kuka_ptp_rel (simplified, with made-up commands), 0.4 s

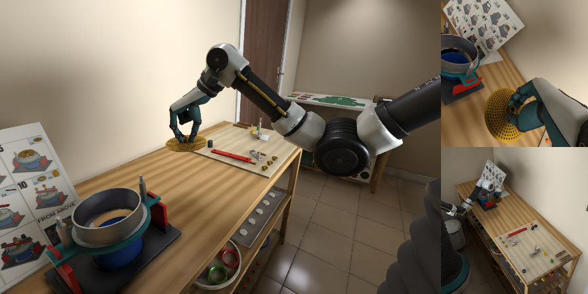R joints 34 16 94 21 -89 -6, 582 -311 210, 1 0 -100, 99 16 1, 9, tips 15 33 124, 24 58 126, 6 56 125, -10 43 56, -22 42 51. Torso joints 389. Base. Camera 338 174 425, 26 -87 -41, -96 -29 2

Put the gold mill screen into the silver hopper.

PTP_REL {A1 6.11, A2 -9.65, A3 -7.03, A4 -0.41, A5 -2.13, A6 -14.21}
GRIP(0.0)
